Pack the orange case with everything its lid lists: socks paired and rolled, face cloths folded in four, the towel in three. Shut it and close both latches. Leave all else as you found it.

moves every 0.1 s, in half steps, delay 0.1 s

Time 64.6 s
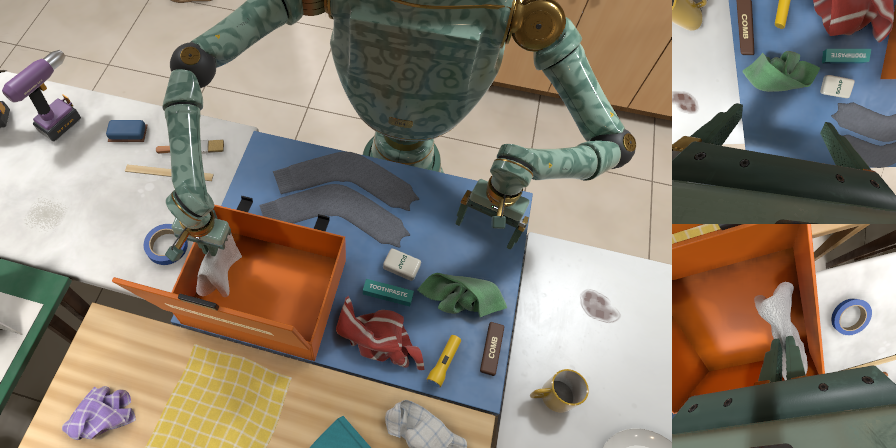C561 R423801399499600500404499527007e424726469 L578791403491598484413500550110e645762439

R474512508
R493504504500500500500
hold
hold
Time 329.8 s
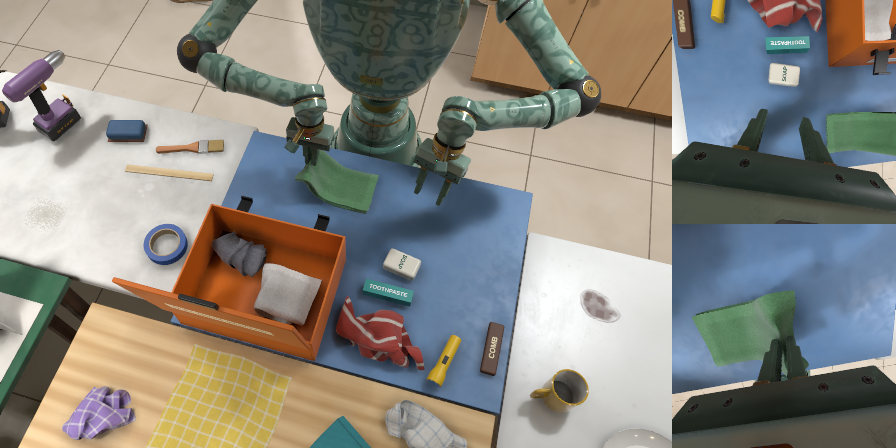C561 R480819471497599490404500528009e415755506 L549795429479593469416500554046e629752467

hold
hold
R514482498
R529464493
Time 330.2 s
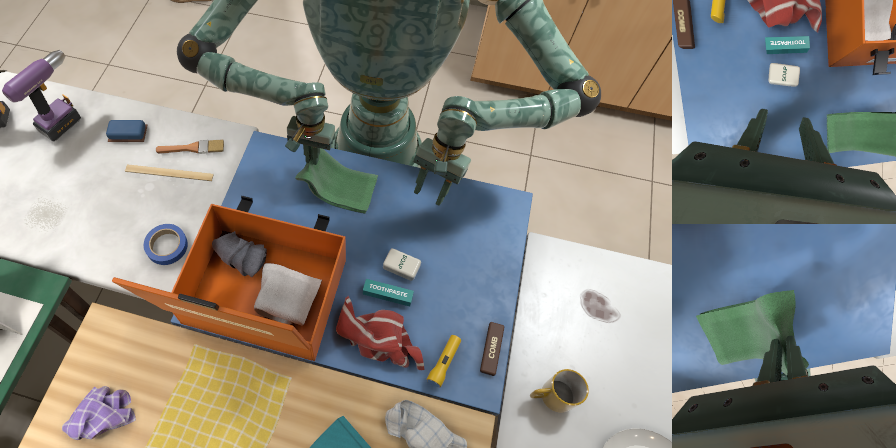C561 R480818471497599490404500528009e416754505 L549795429479593469416500554046e629752467

R533458491
R533458491
R531458493
R531458493
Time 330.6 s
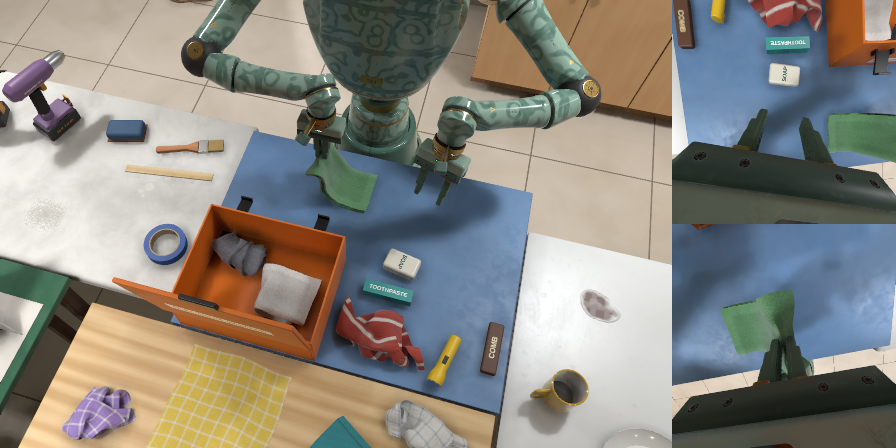C561 R488809469497599490404500528009e420750498 L549795429479593469416500554046e629752467

R533458491
R532458490
R524454491
R516446494
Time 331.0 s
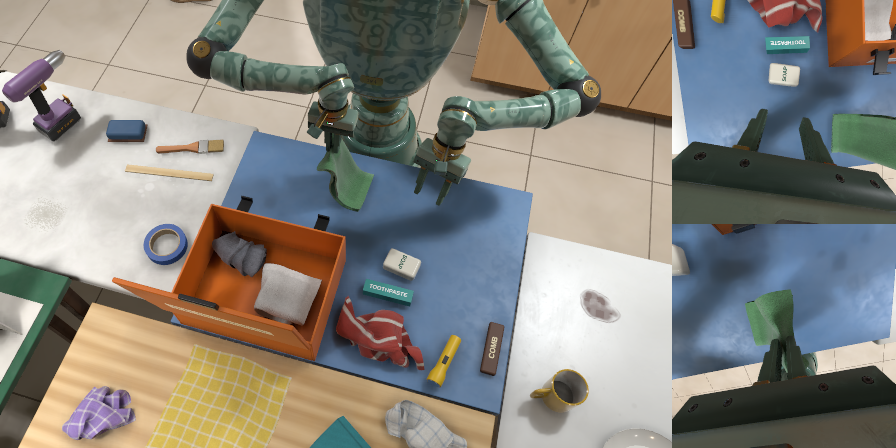C561 R495799467497599490404500528009e425744491 L549795429479593469416500554046e629752467

R513442493
R513444493
R513444493e515460484
R509442492e510460488 Le498508504
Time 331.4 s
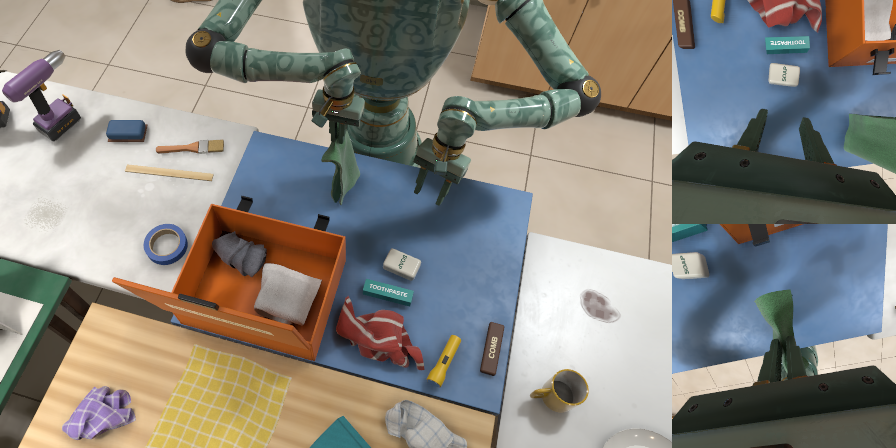C561 R498787466497599490404500528009e428734486 L549795429479593469416500554046e629752467

R488440492500502500500e489456500
R462436492500504500500
R451434491500506500500
R449432490501506501500
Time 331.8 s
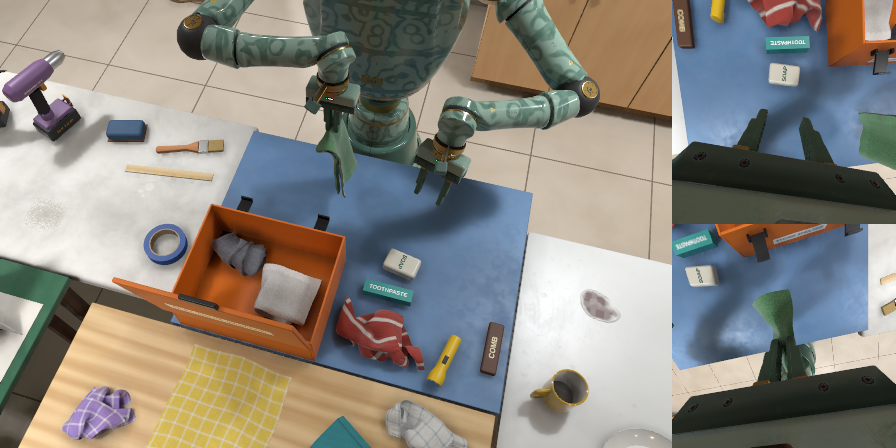C561 R493773464497599490405501530009e426724486 L549795429479593469416499554046e629753468

R451432491501506501500
R449436490500506500500e466460528
R438450489500506500500e459480535
R425464490500506500500
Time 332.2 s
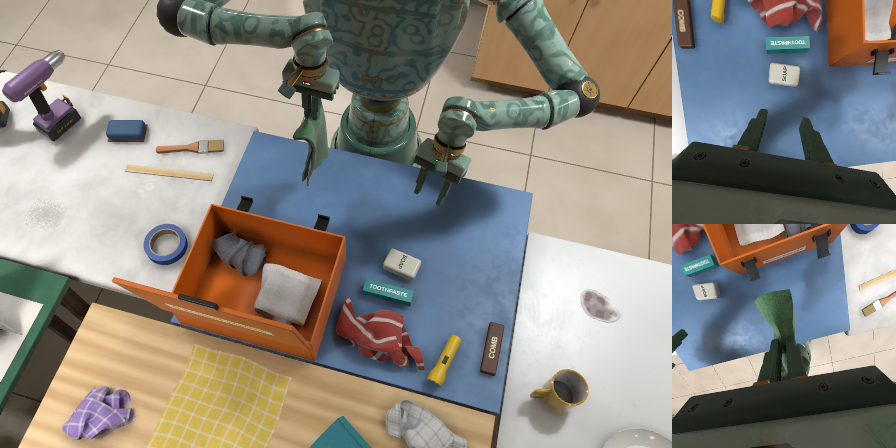C561 R482759461497599490406501534009e417713492 L549795429479593469416499554046e629753468

R423472490501506501500
R423472490500506503500
R423472490499508501500
R423472490500508500500
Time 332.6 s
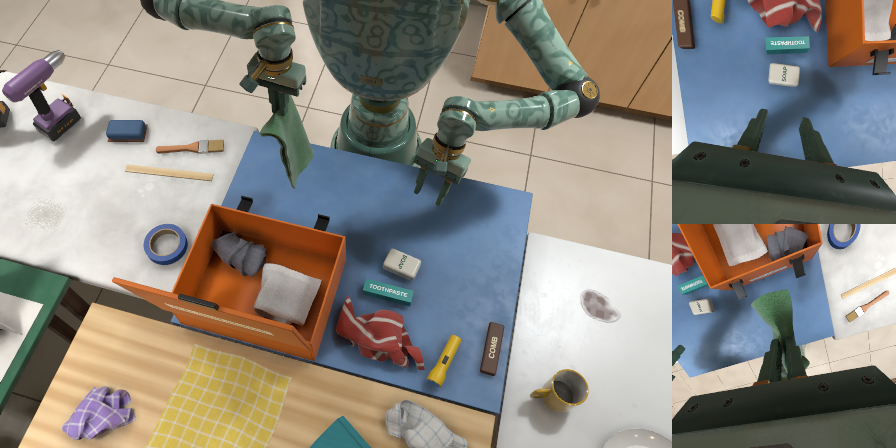C561 R464752459496599490407500538009e408710502 L549795429479593469416500554046e629753467

R421472489501506501500
R423474490501506501500e478500535
R431484493499506501500
R438494495499506501500
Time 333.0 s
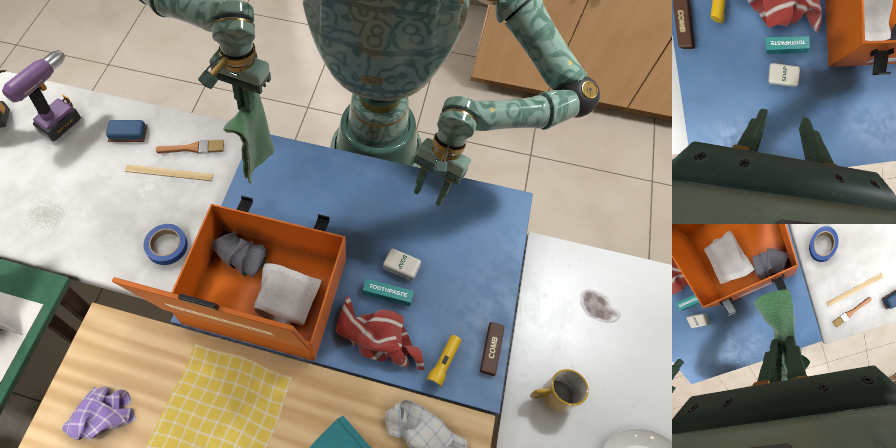C561 R447746457496600491409500542009e401709511 L549795429479593469416500554046e629753468

R441496495
R442496496500504500500
R442496496500504500500
R442496496500504500500
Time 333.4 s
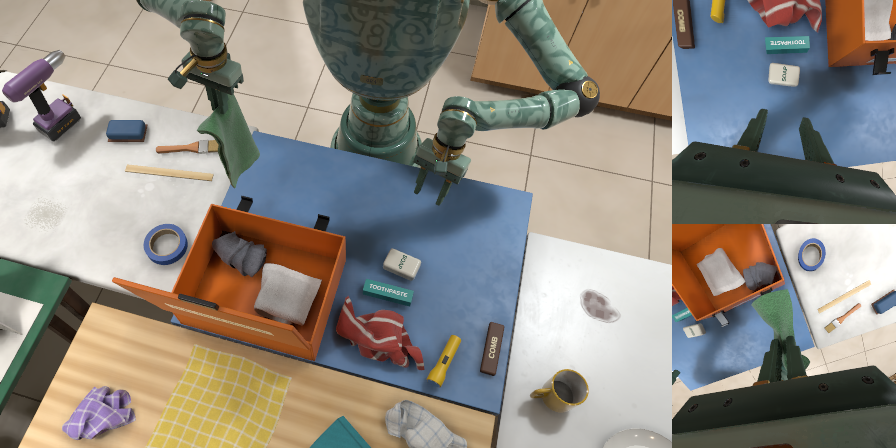C561 R434746455496599491410500544009e397711518 L549795429479593469416500554046e629753468

R442496496499504501500
R445498497500504503500
R466498499
R490498501500502500500
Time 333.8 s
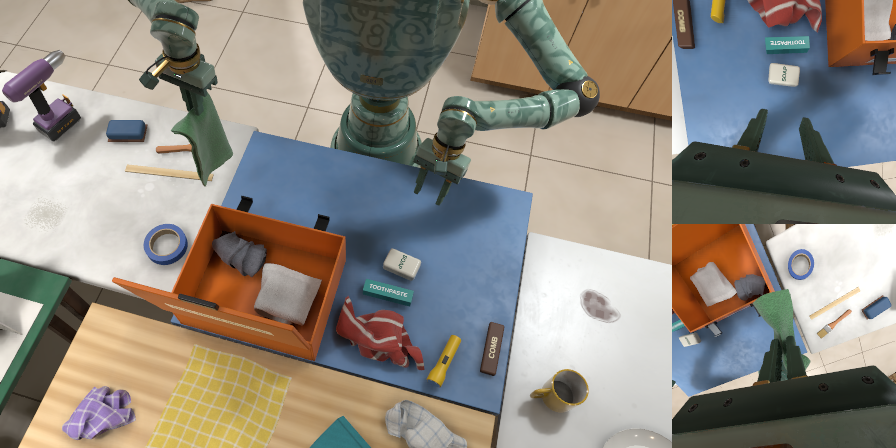C561 R421745455495599491411500546009e395712522 L549795429479593469416500554046e629753468

hold
hold
hold
B501500501
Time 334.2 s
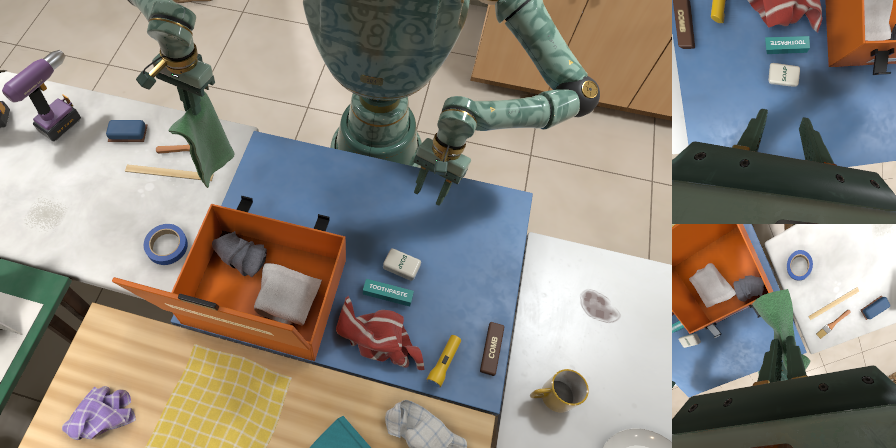C561 R421745455495599491411500546009e395712523 L549795429479593469416500554046e629753468

B504501504
R501500499500502500500 B509502509
B514503513
B518504518
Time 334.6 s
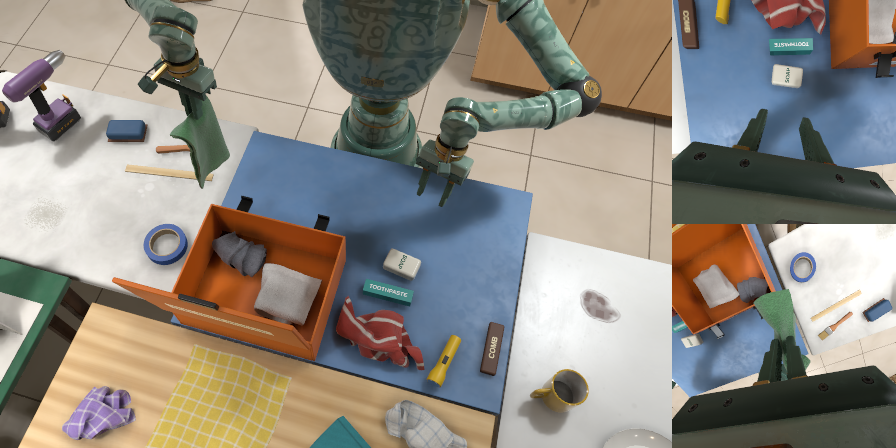C561 R423745450496599491411500545009e395712519 L551794427480593468415500553046e630753467

B521505521
B523506524
B524506525
B525506526
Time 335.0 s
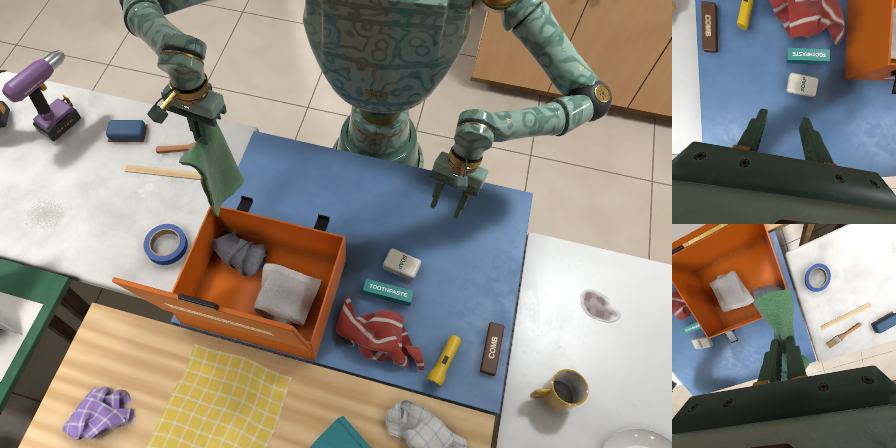C561 R430745433496599491408500539009e397712501 L559795418482593467412500547046e635753464

B525506525
B524506524
B522506522
B519505519
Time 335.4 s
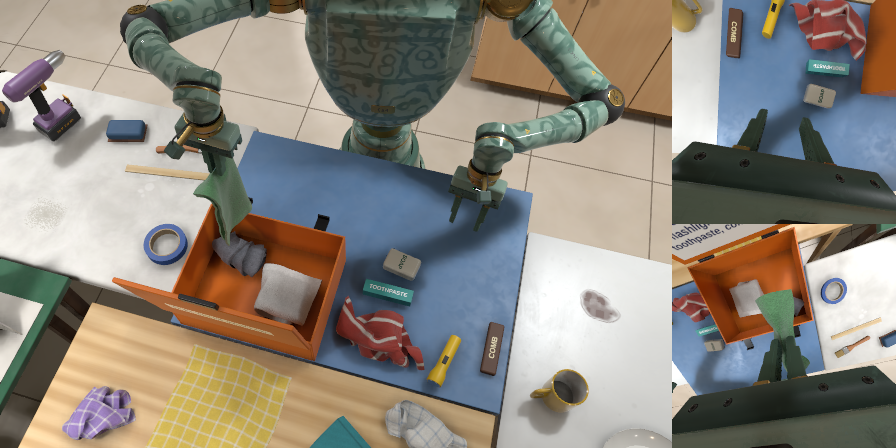C561 R439745414497599491405500532009e401712480 L569795410485593466408500540046e641753462

B514503515
B510502510
B506501505
hold
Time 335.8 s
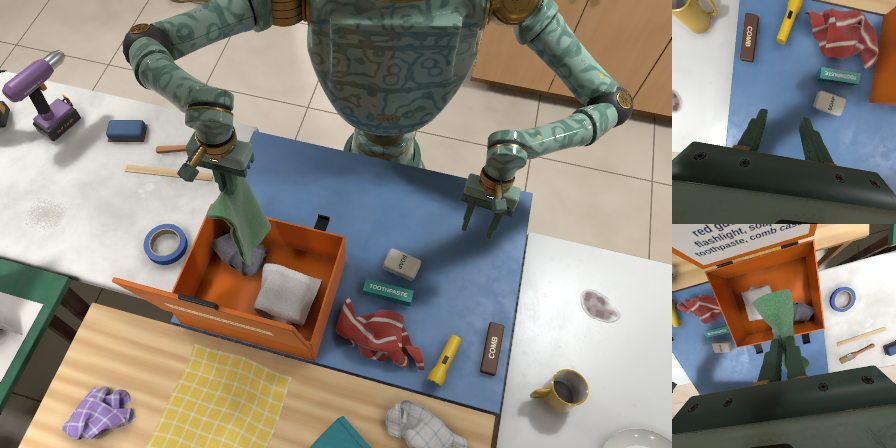C561 R444745405497599490404500529009e405712467 L575795405486593466407500536046e645753460

R500498503500498500500
hold
hold
hold
